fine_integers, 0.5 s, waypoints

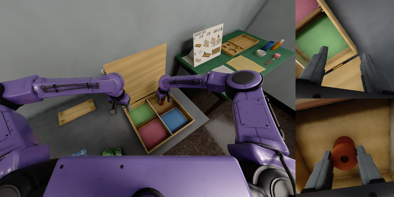R 522 -107 56, 0 0 -100, -52 85 0, 40. L 381 140 202, 0 0 -100, 23 97 0, 56. Base. Head 0 57. Camera 120 0 709, 54 0 -84, 0 -100 0
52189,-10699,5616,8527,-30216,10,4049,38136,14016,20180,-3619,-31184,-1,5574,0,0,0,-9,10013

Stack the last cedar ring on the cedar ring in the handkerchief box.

52203,-10709,4142,8522,-30215,-10,3059,38133,13985,20159,-3620,-31184,-1,5574,-3,0,3,-9,9998
